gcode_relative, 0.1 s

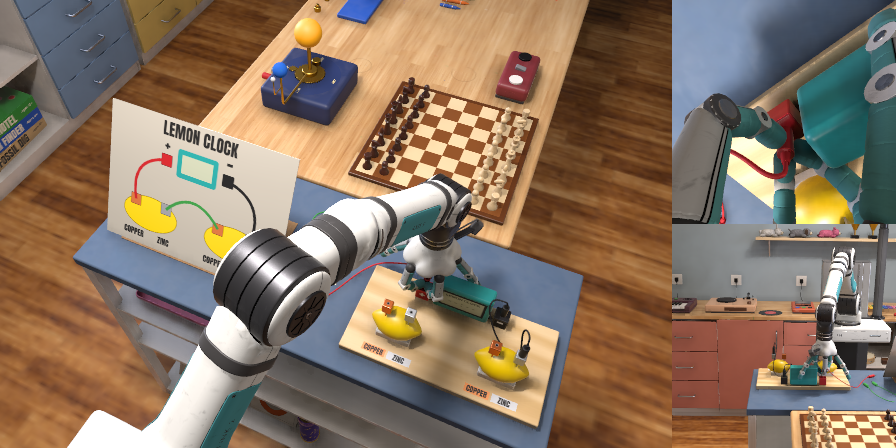R 645 -176 61, 1 0 -100, -100 -1 -1, 8, tips 0 -11 132, 94 -31 143, 7 11 132, -7 10 132, -99 -32 140. Base. Camera 40 -263 1008, 55 26 -79, 42 -91 0

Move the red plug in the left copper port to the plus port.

G91 G1 X-0.3 Y0.8 Z0.0 A0.0 B0.0 C0.0 S8.7
M100 (thumb) 0.0 -1.1 1.1
M100 (middle) 1.1 1.0 0.1
M100 (ring) -1.0 1.0 0.0
